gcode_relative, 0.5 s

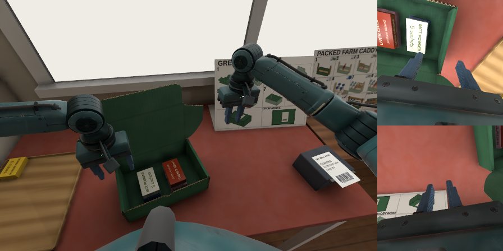R 525 -217 171, -1 1 -100, -10 99 1, 26. L 400 153 137, 2 0 -100, -24 97 0, 70. Base. Head -8 44. Camera 111 -11 569, 71 -10 -70, -14 -99 0

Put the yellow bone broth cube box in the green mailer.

T2 G91 G1 X-8.5 Y107.6 Z24.6 A0.3 B-2.0 C-2.8 S69.8
